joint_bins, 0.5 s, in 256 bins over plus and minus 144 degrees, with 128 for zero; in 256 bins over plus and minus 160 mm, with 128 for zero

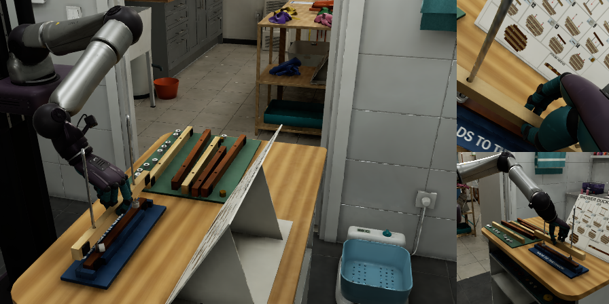R joints 8 77 -66 91 115 73 -107, 498 -352 100, 0 1 -100, 100 0 0, 13, tips 15 33 124, 23 62 125, 7 62 125, -10 42 56, -22 41 51. Torso joints 752. Base. Camera 1011 -1160 689, -26 86 -44, 96 28 0

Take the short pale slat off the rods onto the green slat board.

128 127 127 128 127 129 129 0 128 128 128 128 128 128 128 128 128 128 128 128 128 128 128 129 128 128 128
